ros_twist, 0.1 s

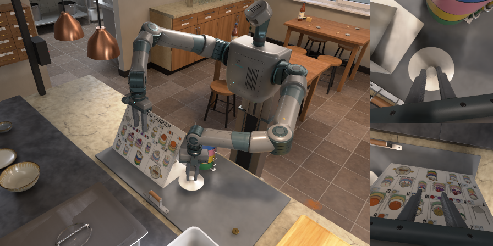R 702 -199 250, -1 0 -100, 1 -100 0, 49. L 647 103 83, 1 -1 -100, -71 70 -1, 26. Base. Camera 1393 709 1102, -60 -54 -59, -69 72 4

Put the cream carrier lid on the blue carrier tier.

right_twist: {linear: {x: 0.000, y: 0.000, z: 0.000}, angular: {x: 0.00, y: 0.00, z: 0.00}}
right_gripper: {position: 0.049}
left_twist: {linear: {x: -0.046, y: 0.015, z: 0.205}, angular: {x: 0.00, y: 0.04, z: 0.00}}
left_gripper: {position: 0.017}
cmd_vel: {linear: {x: 0.000, y: 0.000}, angular: {z: 0.00}}
